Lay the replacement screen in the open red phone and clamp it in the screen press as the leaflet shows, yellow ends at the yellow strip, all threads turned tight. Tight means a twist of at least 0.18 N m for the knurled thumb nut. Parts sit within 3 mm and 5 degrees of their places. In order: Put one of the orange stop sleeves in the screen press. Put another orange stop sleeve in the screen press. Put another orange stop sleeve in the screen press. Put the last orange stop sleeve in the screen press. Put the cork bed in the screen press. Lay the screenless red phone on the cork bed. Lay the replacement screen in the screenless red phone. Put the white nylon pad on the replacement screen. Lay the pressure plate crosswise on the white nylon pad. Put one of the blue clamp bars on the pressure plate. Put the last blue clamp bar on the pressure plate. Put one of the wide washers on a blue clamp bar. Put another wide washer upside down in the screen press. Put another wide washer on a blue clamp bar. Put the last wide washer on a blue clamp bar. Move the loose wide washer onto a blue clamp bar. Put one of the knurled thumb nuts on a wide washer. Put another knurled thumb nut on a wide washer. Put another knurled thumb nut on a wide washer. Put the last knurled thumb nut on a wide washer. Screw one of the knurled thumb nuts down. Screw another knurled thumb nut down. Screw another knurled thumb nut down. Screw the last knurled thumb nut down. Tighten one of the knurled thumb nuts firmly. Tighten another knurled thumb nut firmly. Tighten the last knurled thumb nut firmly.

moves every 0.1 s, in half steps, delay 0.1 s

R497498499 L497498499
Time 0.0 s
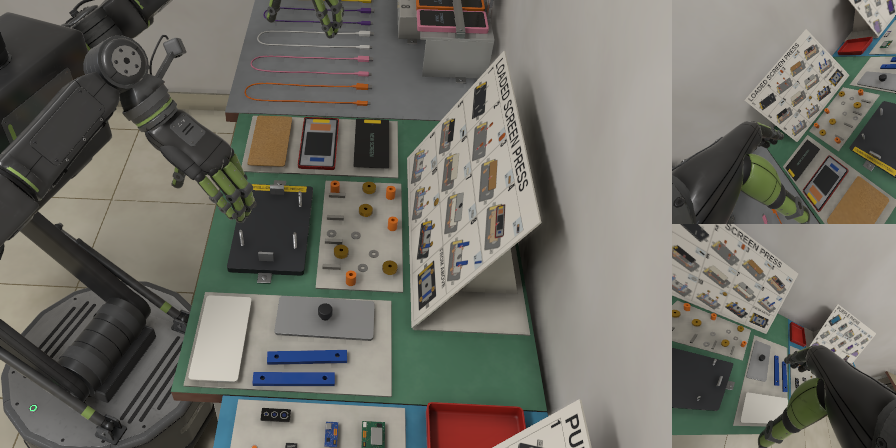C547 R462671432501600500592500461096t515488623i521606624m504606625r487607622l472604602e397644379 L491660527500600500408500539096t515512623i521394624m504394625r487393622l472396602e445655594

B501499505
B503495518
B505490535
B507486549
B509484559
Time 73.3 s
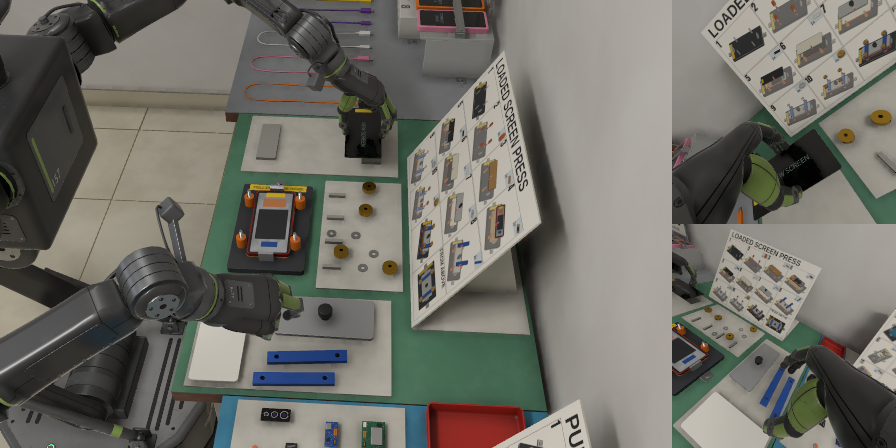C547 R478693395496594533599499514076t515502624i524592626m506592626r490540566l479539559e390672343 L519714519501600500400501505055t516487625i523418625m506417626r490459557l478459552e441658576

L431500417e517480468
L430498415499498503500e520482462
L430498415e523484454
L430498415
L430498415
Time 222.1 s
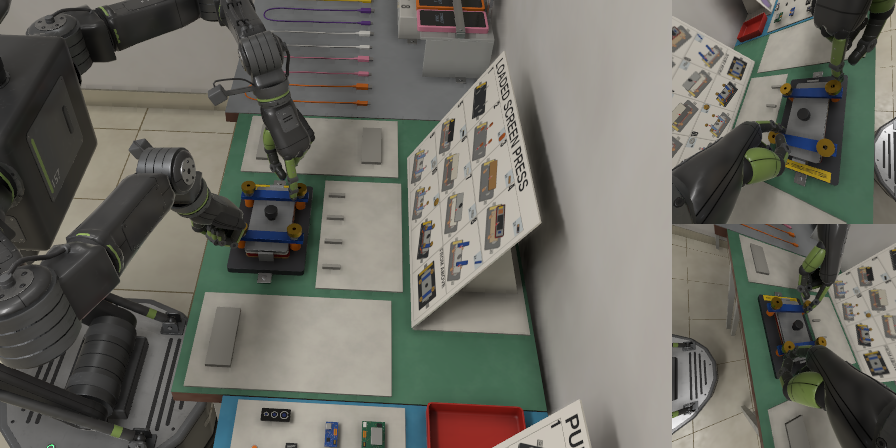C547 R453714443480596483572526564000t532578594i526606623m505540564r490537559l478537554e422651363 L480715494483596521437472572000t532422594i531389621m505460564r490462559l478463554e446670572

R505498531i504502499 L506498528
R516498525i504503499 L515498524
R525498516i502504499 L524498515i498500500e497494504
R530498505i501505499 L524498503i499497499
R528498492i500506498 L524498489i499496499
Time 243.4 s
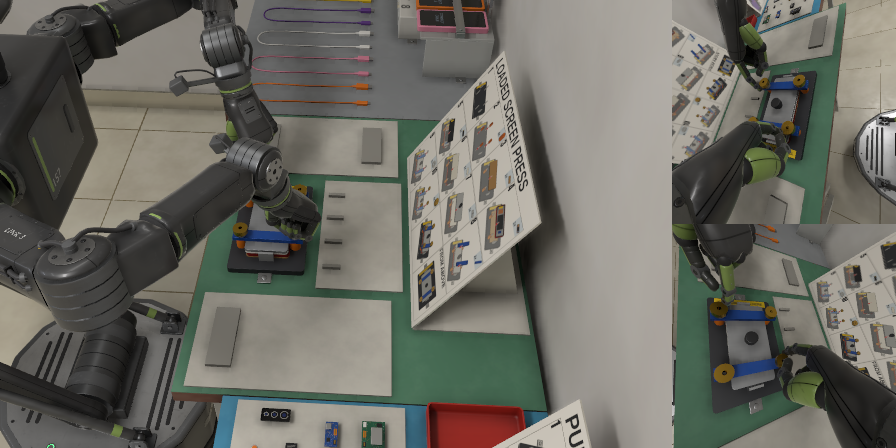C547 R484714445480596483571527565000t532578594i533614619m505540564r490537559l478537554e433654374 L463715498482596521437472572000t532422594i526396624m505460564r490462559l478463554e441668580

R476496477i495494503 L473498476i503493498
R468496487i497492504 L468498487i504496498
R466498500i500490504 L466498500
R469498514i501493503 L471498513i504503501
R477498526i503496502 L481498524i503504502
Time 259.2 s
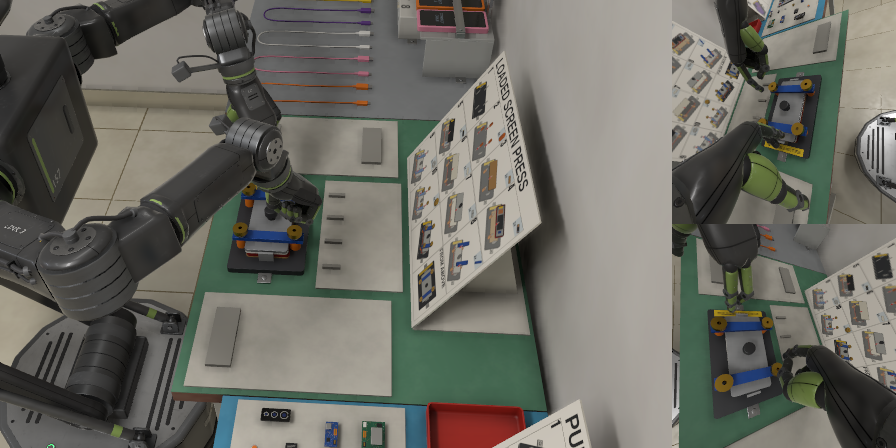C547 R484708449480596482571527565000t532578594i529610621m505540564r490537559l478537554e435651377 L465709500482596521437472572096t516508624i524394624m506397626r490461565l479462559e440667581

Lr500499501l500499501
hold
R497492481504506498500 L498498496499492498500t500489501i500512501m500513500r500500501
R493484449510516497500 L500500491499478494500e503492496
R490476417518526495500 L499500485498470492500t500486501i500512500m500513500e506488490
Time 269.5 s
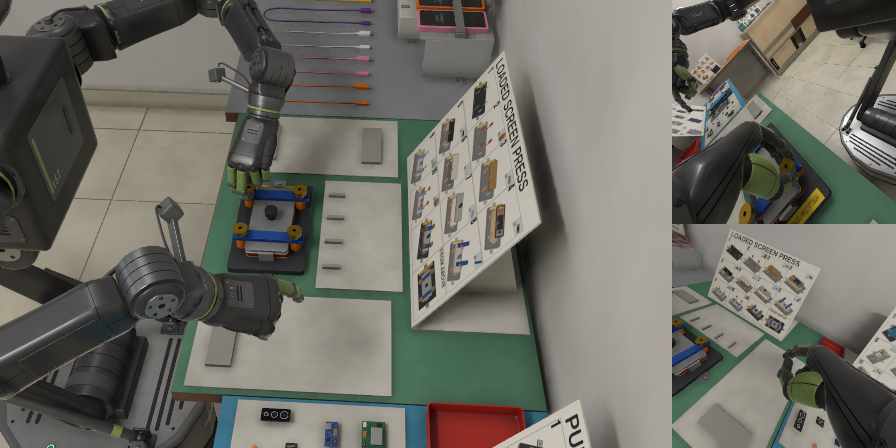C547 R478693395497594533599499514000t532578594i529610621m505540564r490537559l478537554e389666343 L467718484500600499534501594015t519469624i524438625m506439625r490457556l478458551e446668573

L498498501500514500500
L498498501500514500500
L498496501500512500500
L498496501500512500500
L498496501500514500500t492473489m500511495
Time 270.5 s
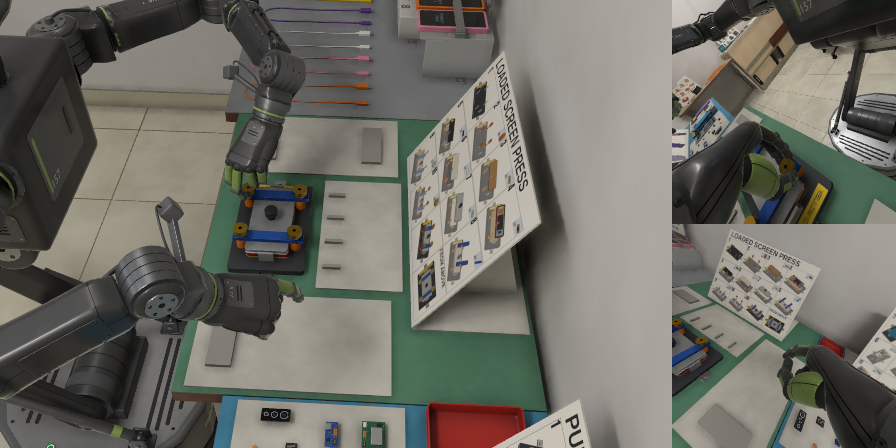C547 R478693395497594533599499514000t532578594i529610621m505540564r490537559l478537554e389666343 L467718484500600499551501586015t519469624i524438625m505438625r490457556l478458551e448669569

hold
Lt490473489
L498498501500504500500
L500498500499512498500
L500496500499522498500
L502496499500530500500
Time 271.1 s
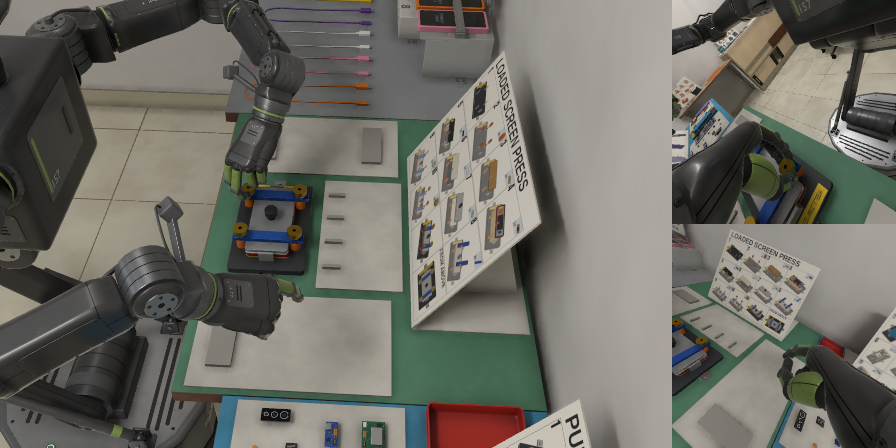C547 R478693395497594533599499514000t532578594i529610621m505540564r490537559l478537554e389666343 L466718484500600499556501583015t518468624i524439625m505438625r490457556l478458551e449669568

L502496499500530500500t489474488i498511496
L502498499499524498500
L501498497499516498500m501513494
L501496497500512500500
L501496497500512500500
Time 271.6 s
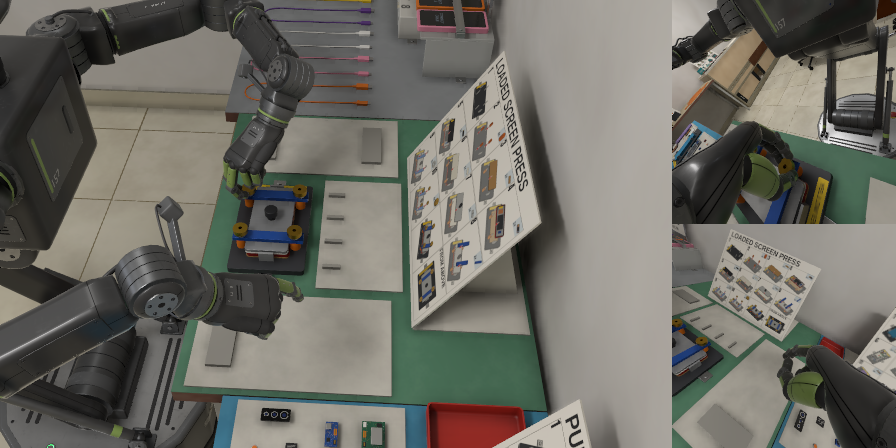C547 R478693395497595533599499514000t532578594i529610621m505540564r490537559l478537554e389666343 L466718484499600499571501571015t518468624i524440624m506437625r490457556l478458551e451671564

L498498501500498500500
hold
hold
hold
hold
L498498501500500500500i499509497
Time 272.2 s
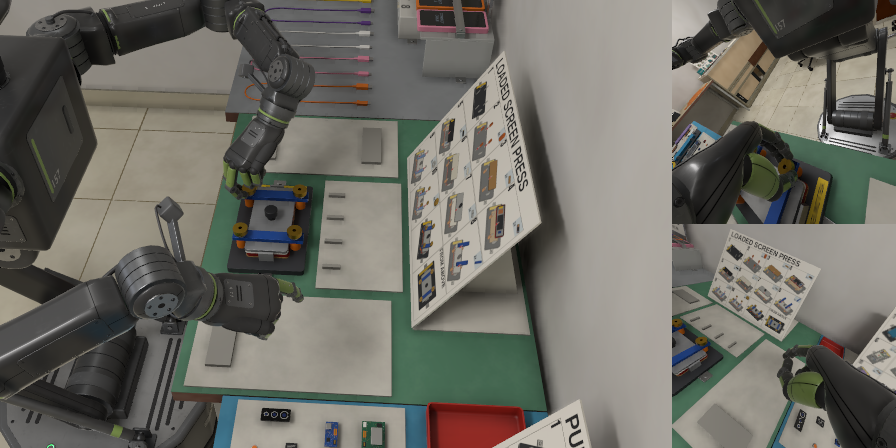C547 R478693395497594533599499513000t532578594i529610621m505540564r490537559l478537554e389666343 L466719484499600499570501572015t518468624i524440624m506436625r490457556l478458551e451671564

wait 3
Lt491478491i498506498m500513495
Lt495491497i499502499m500506498
Lt500501500i500499500m500499500
Lt500503500i500497500m500497500
Lt499504500i501496500m500495500
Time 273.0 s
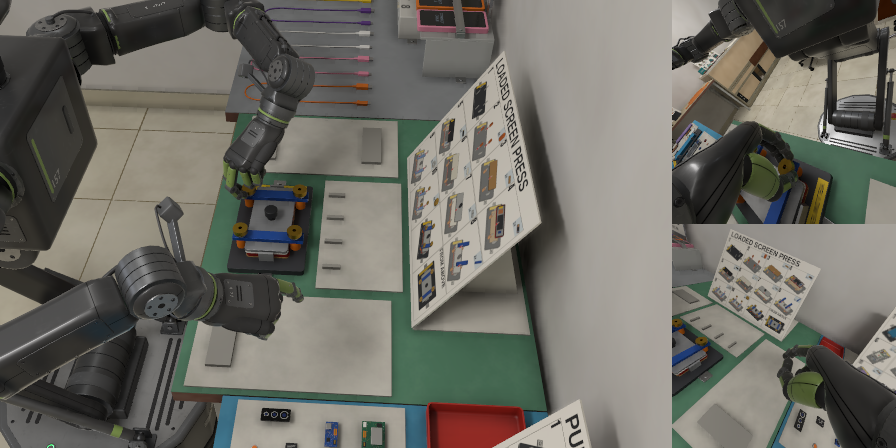C547 R478693395497594533599499513000t532578594i529610621m505540564r490537559l478537554e389666343 L466718484499600499569501572017t519470624i525440624m506435626r490457556l478458551e451671564

Lt497509500i500489501m500491500r500502504l501502502
Lt497510500m500494500r500501503l500501502
Lt498506500i499493501r500502507l500501504
Lt499501500l500501503
Li499499500m500501500r500500504l501502504
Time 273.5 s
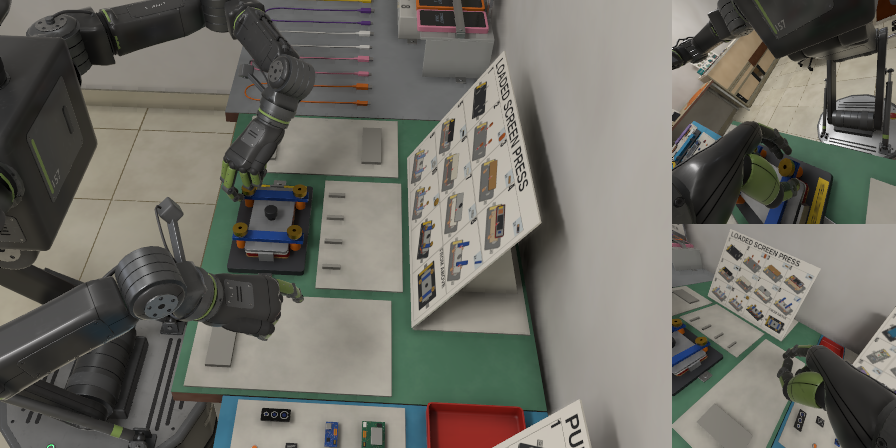C547 R478693395497594533599499513000t532578594i529610621m505540564r490537559l478537554e389666343 L466718484499600499570501572037t516480624i525428625m506427626r490459561l478459554e451671564

Lr500500502l501502503
Lr500500502l501501504
Ll500500502
Lr500501501
Ll500500501
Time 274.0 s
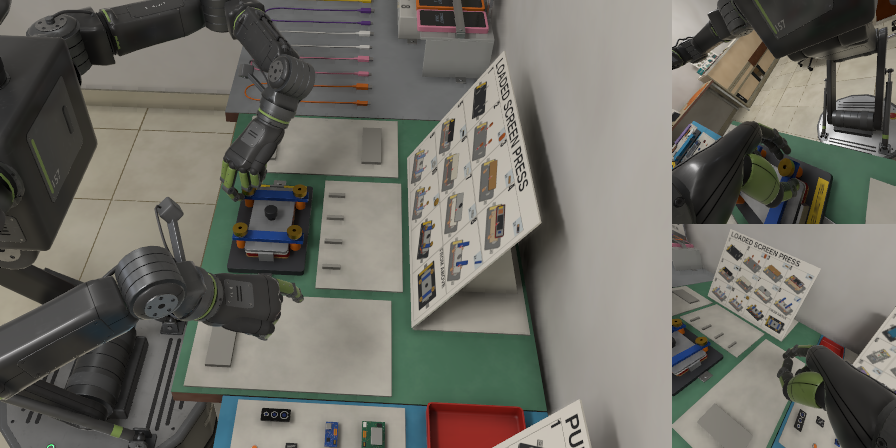C547 R478693395497594533599499514000t532578594i529610621m505540564r490537559l478537554e389666343 L466718484499600499570501572036t515479624i524428625m506428626r490459565l479461559e451671564

L499488503499502498500r500500501
L502476504
L504472500500488500500
L505474493500474500500
L510480488500460500500
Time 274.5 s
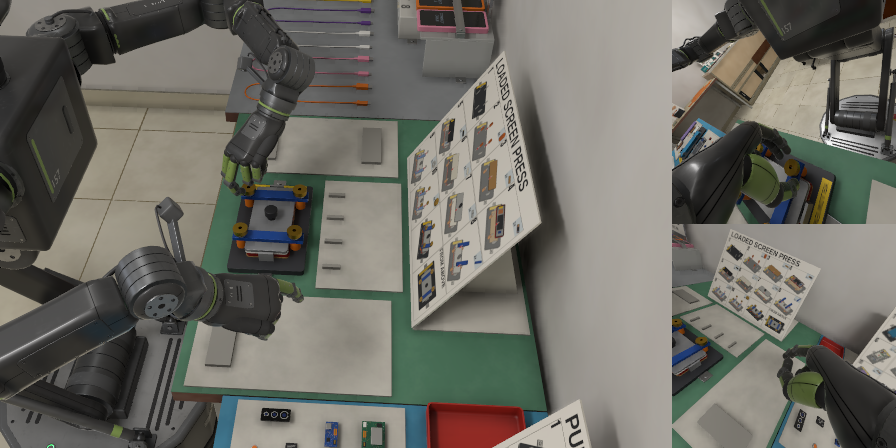C547 R478693395497594533599499514000t532578594i529610621m505540564r490537559l478537554e389666343 L467714484499600499565501576036t515479624i524428625m506428626r490460566l479461560e450669565

L514490483500446500500e488484520
L515496481500440500500e486478521
L513498482500440500500e487480518
L513498482500440500500e489476513
L515498481499440498500e490468507
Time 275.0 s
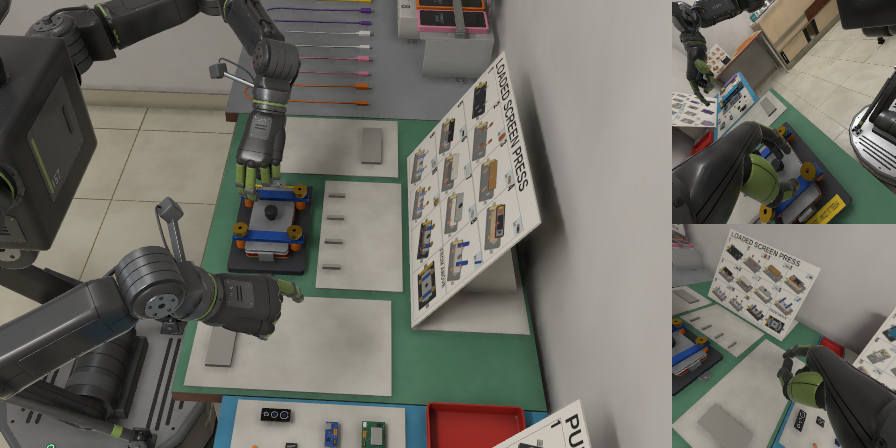C547 R478693395496594533599499514000t532578594i529610621m505540564r490537559l478537554e389666343 L471712478500600500519500598036t515479624i524428625m506428626r490460566l479461560e447664569

L515498481499440498500e493464499
L515498481498440501500e495460491
L515498481498440501500e496452484
L515498481500440500500
L513498482500440500500
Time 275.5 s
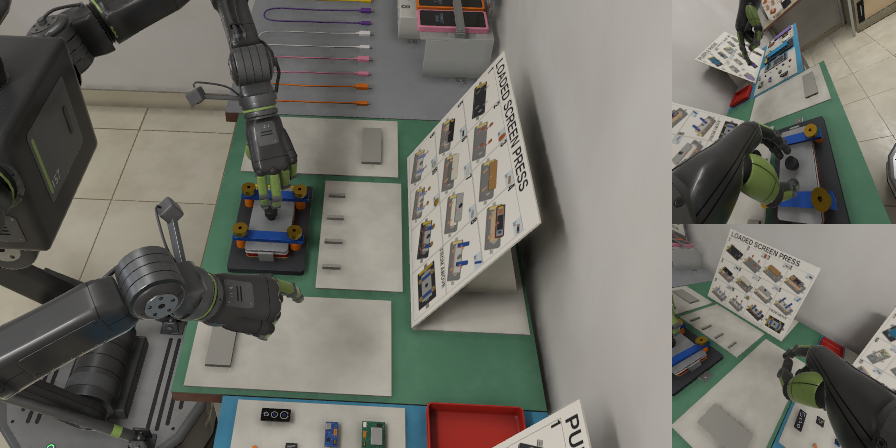C547 R478693395497594533599499514000t532578594i529610621m505540564r490537559l478537554e389666343 L476712473500600499462501593036t515479624i524428625m506428626r490460566l479461560e446654568

L515498481499440498500
L515498481499438498500
L515498481500438500500
L515496481500438500500
L515496481500438500500e511478433
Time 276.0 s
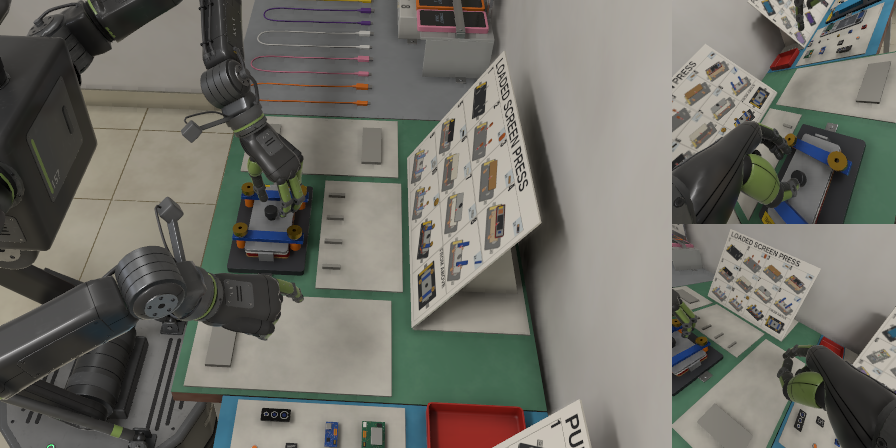C547 R478693395497594533599499514000t532578594i529610621m505540564r490537559l478537554e389666343 L481712466500600499414501552036t515479624i524428625m506428626r490460566l479461560e448643553

L515498481500438500500e510480426
L516498480500440500500e509486425
L515498481500440500500e509492423
L515498481500440500500e505496420
L515500481500440500500
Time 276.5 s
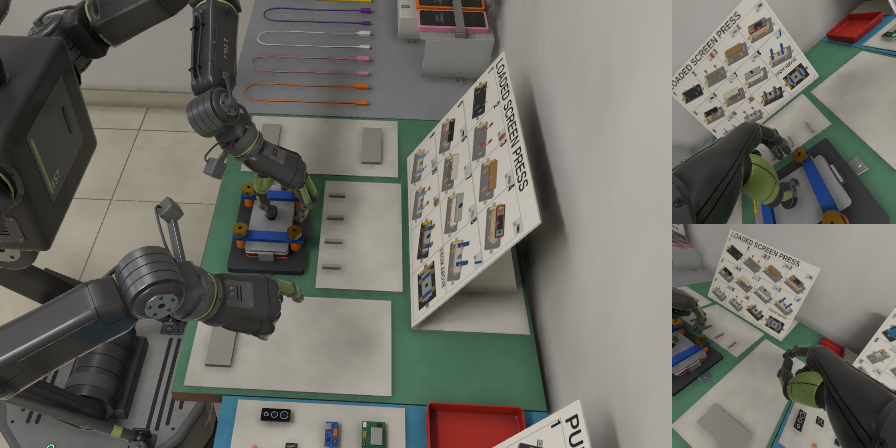C547 R478693395497594533599499514000t532578594i529610621m505540564r490537559l478537554e389666343 L486712460500600499400500496036t515479624i524428625m506428626r490460566l479461560e450640532

L515500481502442499500
L510508485501452497500
L508516489499464498500
L504522495500480500500e513536477
L500526500e517544493
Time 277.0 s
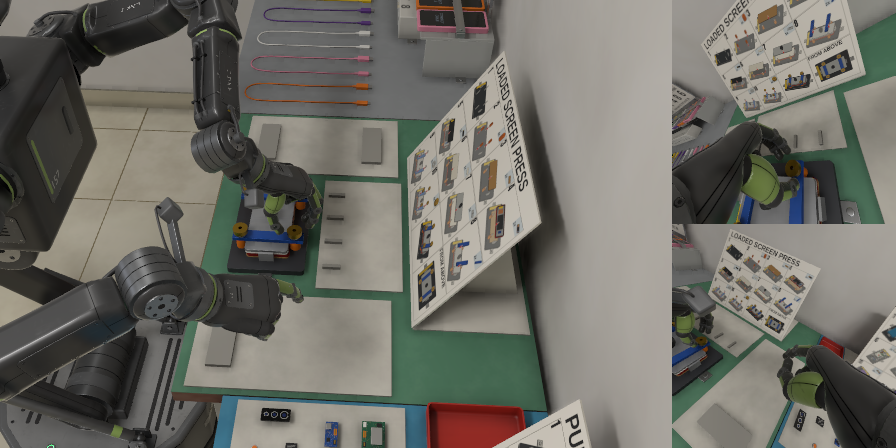C547 R478693395497594533599499513000t532578594i529610621m505540564r490537559l478537554e389666343 L489715456501600500409501458036t515479624i524428625m506428626r490460566l479461560e451643519

L499518503e511530503
hold
hold
hold
L497498499t500497500i500503500m500504500
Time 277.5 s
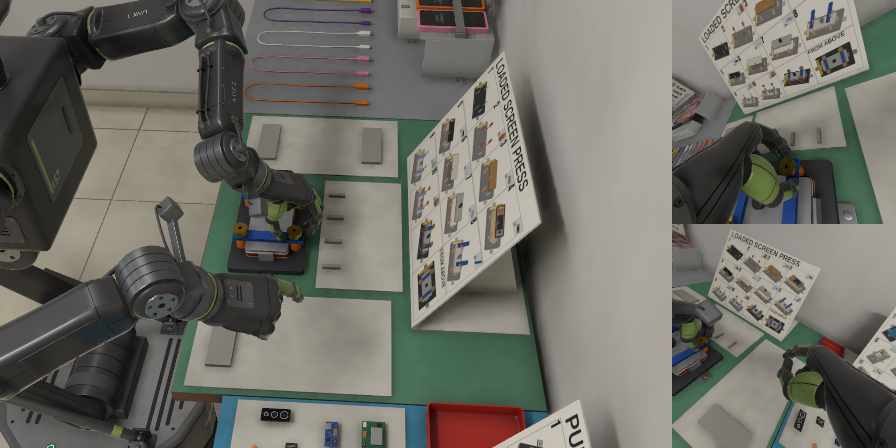C547 R478693395497594533599499514000t532578594i529610621m505540564r490537559l478537554e389666343 L489718456501600500410501457036t515479624i524428625m506428626r490460566l479461560e453649519

L497498499t500496500i500505500m500506500e504514500
L496498500
Lt499497500i500505500m500506500
Lt499497500i500505500m500506500
Lt500497500i500505500m500501499
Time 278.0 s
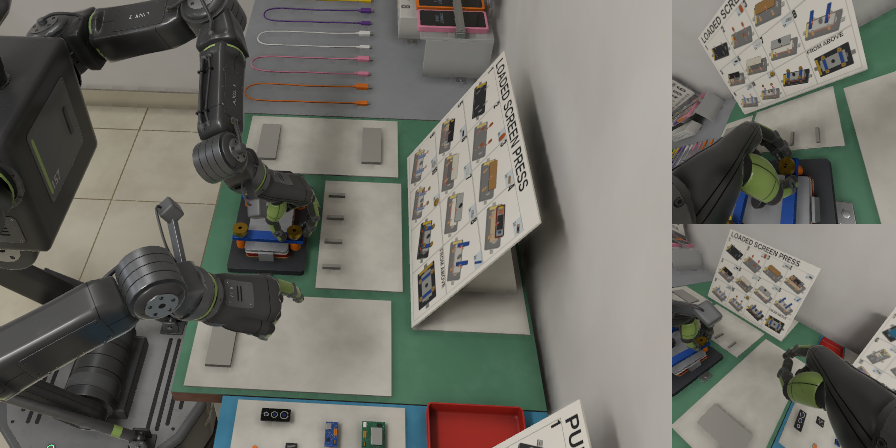C547 R478693395497594533599499513000t532578594i529610621m505540564r490537559l478537554e389666343 L489718456501600500410501457025t515474624i524434625m506435626r490460566l479461560e454651519

Lt500496500i500505500m500500499
Lt500496500i500503500
Li499500500
Lt500496499i499504499m500503499
Lt501486496i498510497m500509497r500500497l500499498
Lt503476491i498516494m499514494l501500497
L499498503498502501500t503473490i498517494m499515494r500500497l501499497
L496498502498514501500t503473489r500500497l501499497
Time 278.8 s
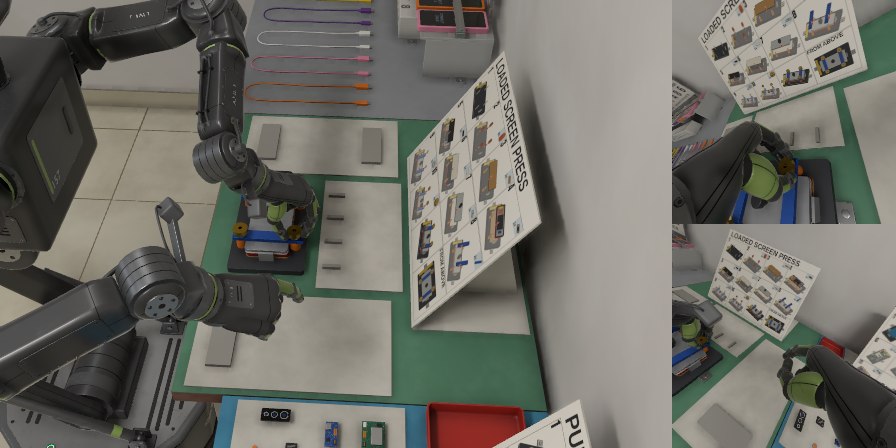C547 R478693395497594533599499513000t532578594i529610621m505540564r490537559l478537554e389666343 L489718456501600500410501457017t515469624i524438625m506436625r490460564l479461558e454651519

L496496502500528500500t502476491i497514495m500512495r500500497
L496496502500534500500t501480493i497511496m500511496r500500497l500500498
L497498504500536500500t501482494m500510496r500500497l500500498
L497498504499536498500t501479492i498513495m499511495l500500498
L497498504499534498500t502476491i497514495m499513495r500499497l500499498e500496530
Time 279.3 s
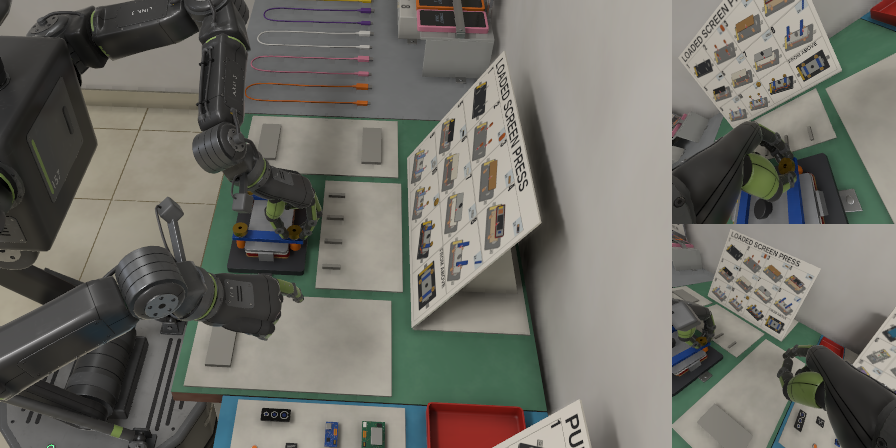C547 R478693395497594533599499514000t532578594i529610621m505540564r490537559l478537554e389666343 L489718456500600500402500481016t516469624i524439625m506436625r490460560l479460554e455650525

L497498504500536500500t502473489i497516494m499514494l500499498
L497496504500536500500
L497498504500534500500t501473489r499499499l500499499
L499498503500534500500
L497496504498536501500
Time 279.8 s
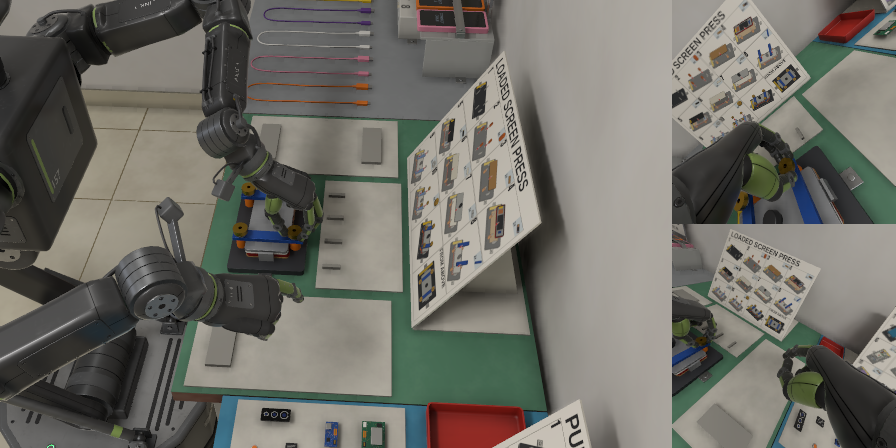C547 R478693395497594533599499514000t532578594i529610621m505540564r490537559l478537554e389666343 L489718456501600500401501517015t517468624i524439625m505437625r490458557l478458551e455651536

L497496504498536501500t500477491i497514495m500512495r500499499e497502529
L499498503500534500500t500475490i497515494
L499496503500534500500t500474489i497516494m500513494r500499499
L499496503500536500500
L499496503499536498500t499474489
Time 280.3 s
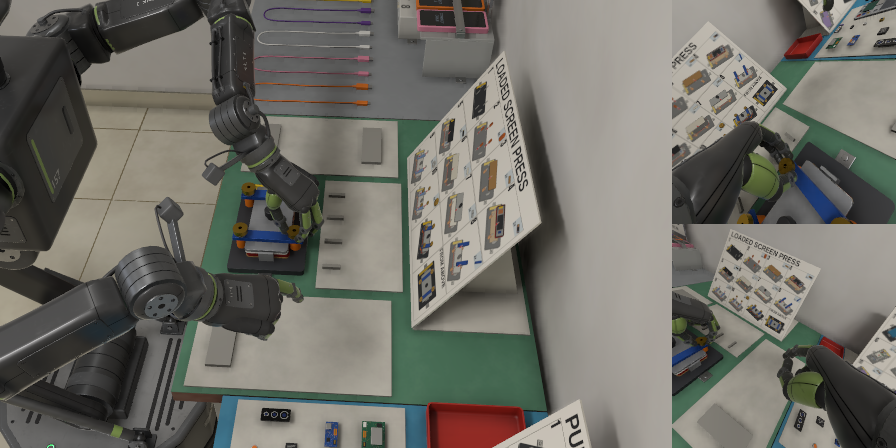C547 R478693395497594533599499514000t532578594i529610621m505540564r490537559l478537554e389666343 L489718456500600500413500549015t517468624i524439625m505437625r490457556l478458551e454653543

L499496503497534499500
L499496503498534501500
L499496503500536500500e499508512
L499496503500536500500
L499496503499536498500
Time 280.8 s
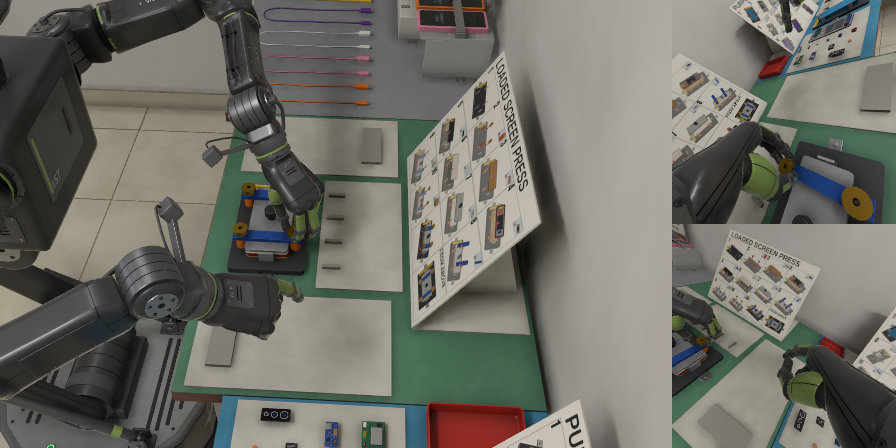C547 R478693395497594533599499514000t532578594i529610621m505540564r490537559l478537554e389666343 L489718456500600500431500573015t517468624i524439625m505437625r490457556l478458551e454655548

L498496501499536498500
L498496501500536500500
L498496501500536500500t497473489m501512495
L498496501500536500500
L498496501500534500500e504522498
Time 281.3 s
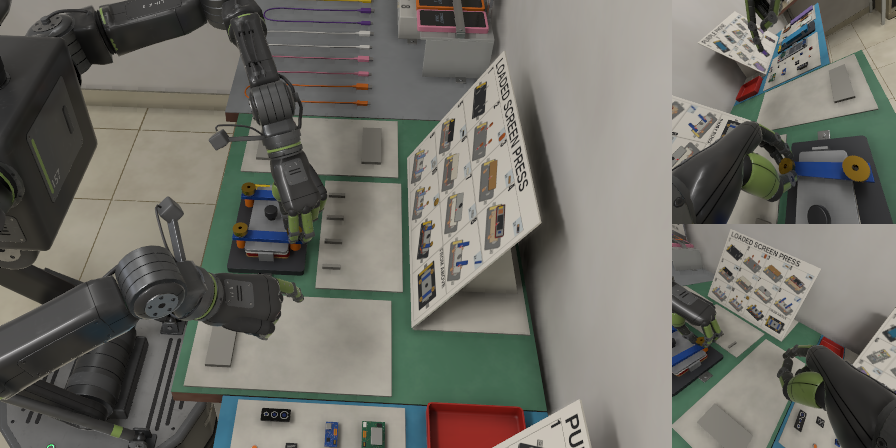C547 R478693395497594533599499514000t532578594i529610621m505540564r490537559l478537554e389666343 L489718456500600500459500591015t518469624i524439625m505438625r490457556l478458551e455661550

L498496501499526498500
L498496501499518498500t495473489m499511495
L498496501500514500500
L498496501500512500500
L498496501500514500500
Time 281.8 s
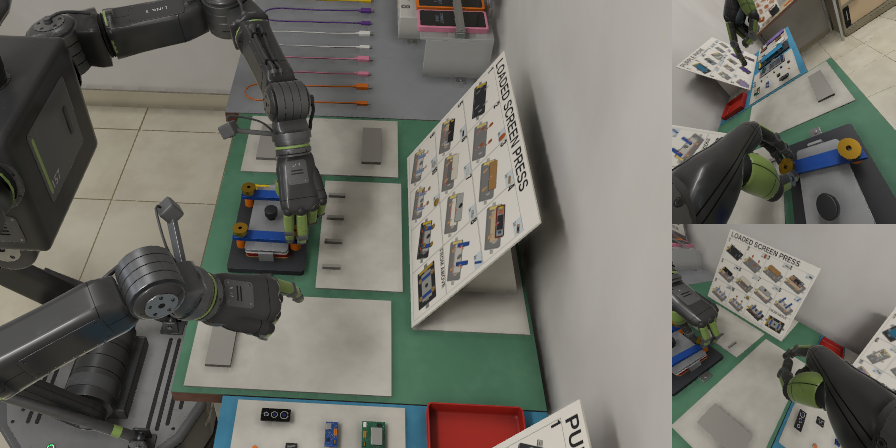C547 R478693395497594533599499514000t532578594i529610621m505540564r490537559l478537554e389666343 L489719456500600500481500598015t518469624i524439625m505438625r490457556l478458551e456666549

L498496501500514500500t493473488
L499496503500512500500
L501496502500512500500
L501496502499512498500
L501496502499512498500t492473489i498513495m501511495
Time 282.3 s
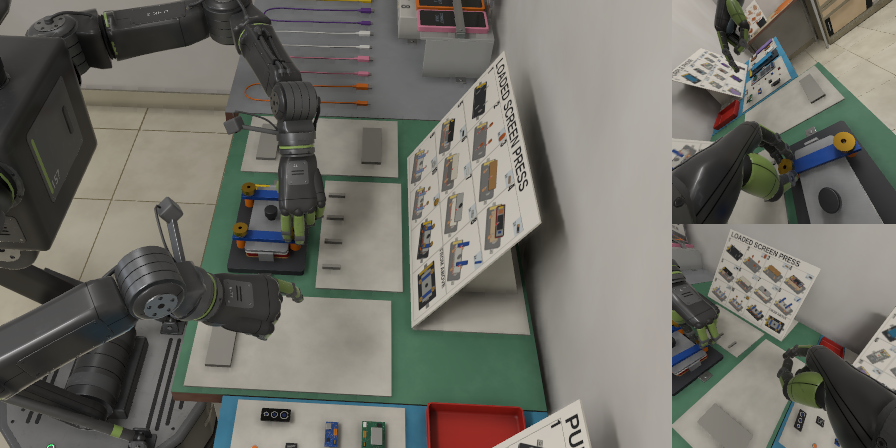C547 R478693395497594533599499513000t532578594i529610621m505540564r490537559l478537554e389666343 L488719456500600500491500600014t518468624i524440625m505438625r490457556l478458551e456668548

L503496501500512500500
L503496501500514500500
L503496501500524500500e504504482
L503496501499530498500t491473488i497511496
L503496501499526498500
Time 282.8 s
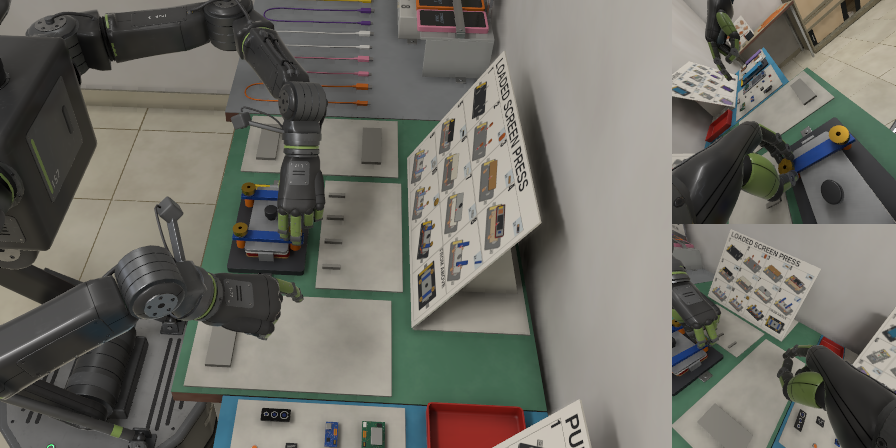C547 R478693395497594533599499514000t532578594i529610621m505540564r490537559l478537554e389666343 L488719456499600499505501600014t518468624i525442625m506438625r490457556l478458551e457670546

L502496499500518500500
L502496499500514500500
L502496499499512498500t489473488
L498498501500500500500
hold
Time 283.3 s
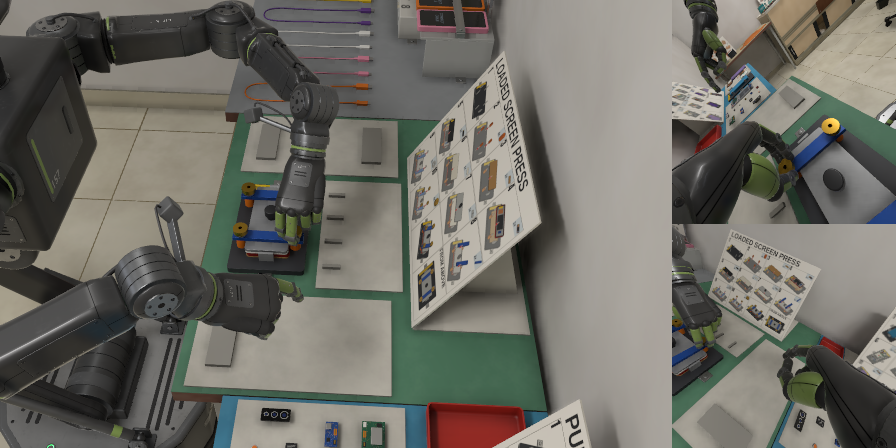C547 R478693395497594533599499514000t532578594i529610621m505540564r490537559l478537554e389666343 L488719456499600499522501598014t519468624i525442625m506438625r490457556l478458551e457672543

hold
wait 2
L498498501500500500500
hold
hold
Lt489473488i497509497
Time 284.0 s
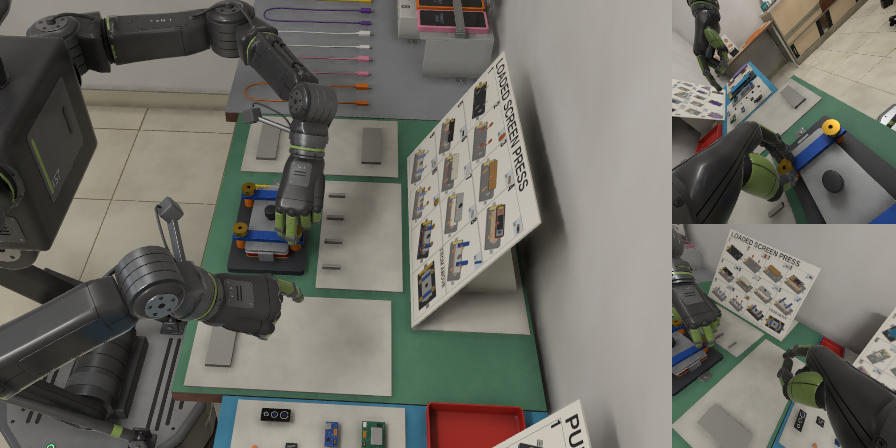C547 R478693395497594533599499514000t532578594i529610621m505540564r490537559l478537554e389666343 L488719457499600499519501598014t517468624i524442625m506437625r490457556l478458551e457672544

hold
Lt496485495i499505498m500507497
Lt500499500i501501500m500501500
Lt500502500i501499500m500498500
Lt499504500i500496500m500496500
Lt498508500i500490500m500490500r500501502l500501501
Lt496509500i499487500r500502504l501502503
Lm501496500r500501503l501503504
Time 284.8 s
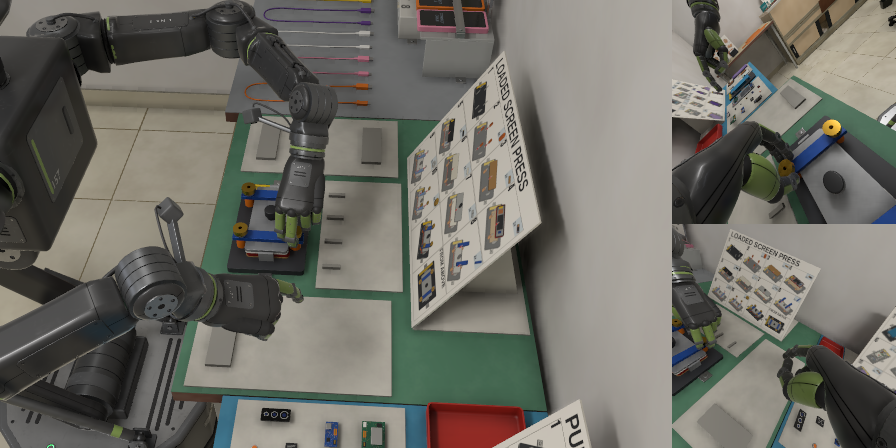C547 R478693395497594533599499513000t532578594i529610621m505540564r490537559l478537554e389666343 L488719456499600499519501598024t518474624i525437625m506432625r490457556l478458551e457672544

Lt498502500r500501506l501501505
hold
Lr500501504l500500503
Lr500500502
Lr500500502l500500502
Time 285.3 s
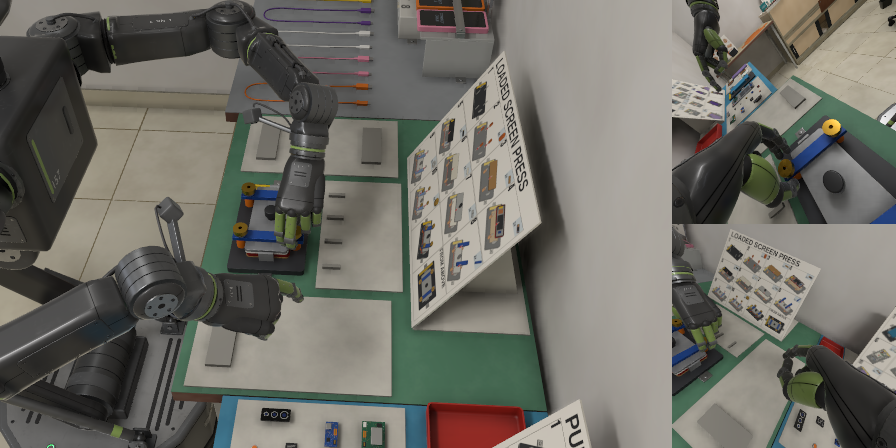C547 R478693395497594533599499514000t532578594i529610621m505540564r490537559l478537554e389666343 L488719456499600499519501598036t515479624i524428625m506428625r490460565l478461558e457672544

Lr500500502
hold
L499492503
L500480504
L498472505500494500500
L491472505500482500500
L486478503500468500500
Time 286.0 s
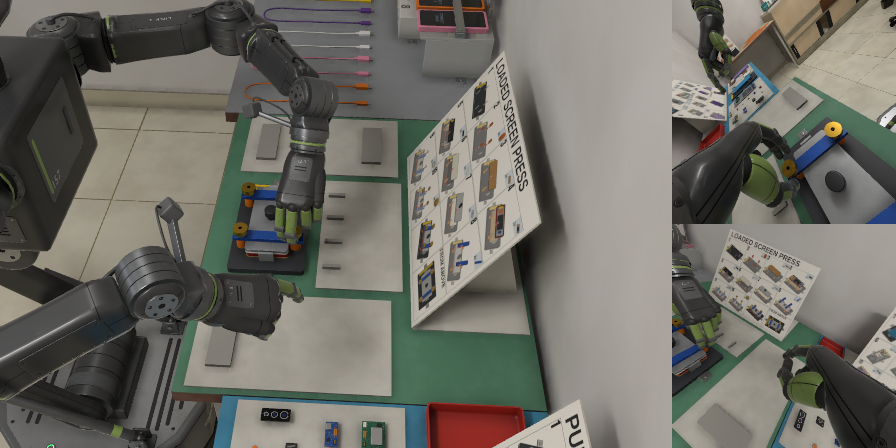C547 R478693395497594533599499514000t532578594i529610621m505540564r490537559l478537554e389666343 L488715457499600499516501599036t515479624i524428625m506428625r490460566l478461559e457669546

L481488503500454500500
L479494502500446500500e486454533
L476496502500444500500
L476498502500442500500
L477500503500442500500
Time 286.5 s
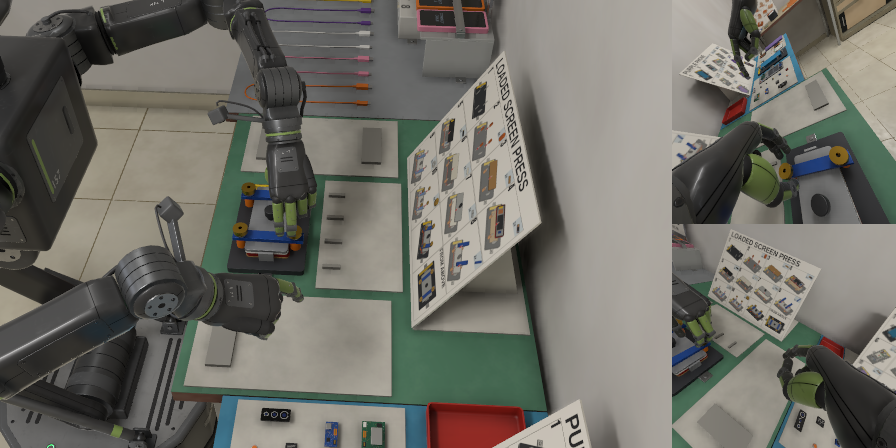C547 R478693395497594533599499514000t532578594i529610621m505540564r490537559l478537554e389666343 L484712457499600499475501597036t515479624i524428625m506428625r490460566l478461559e454660552

L477498503500442500500
L477498503500440500500
L479498502500440500500
L479498502500442500500
L478498501501442502500e498470458
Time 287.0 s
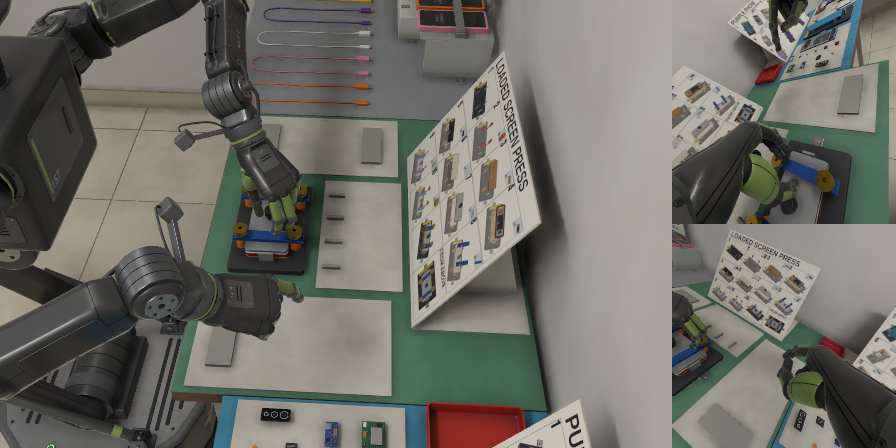C547 R478693395497594533599499514000t532578594i529610621m505540564r490537559l478537554e389666343 L478712457500600499427501569036t515479624i524428625m507428625r490460566l478461559e451647550

L478498501500442500500e498470449
L479498502500442500500e498476446
L477498503500442500500e499480444
L477498503500440500500e499484439
L479498502500442500500e496486438
